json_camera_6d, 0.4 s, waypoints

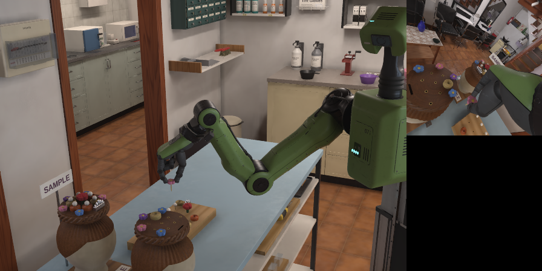R -95 128 1434, -2 93 36, -99 3 -11, 8, tips 14 31 124, 15 62 125, 7 45 63, -10 43 56. Base. Camera 1734, -3 -94 -33
{"arm": {"position": [-0.095, 0.128, 1.434], "rotation": [0.112, 0.364, -0.925, -0.994, 0.027, -0.110], "gripper": 0.008, "thumb": [0.014, 0.031, 0.124], "index": [0.015, 0.062, 0.125], "middle": [0.007, 0.045, 0.063], "ring": [-0.010, 0.043, 0.056]}, "base": [0.000, 0.000, 0.000]}

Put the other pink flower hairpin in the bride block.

{"arm": {"position": [-0.067, 0.175, 1.380], "rotation": [0.365, 0.353, -0.861, -0.931, 0.119, -0.346], "gripper": 0.000, "thumb": [0.020, 0.060, 0.112], "index": [0.020, 0.035, 0.114], "middle": [0.007, 0.045, 0.062], "ring": [-0.011, 0.044, 0.056]}, "base": [0.000, 0.000, 0.000]}
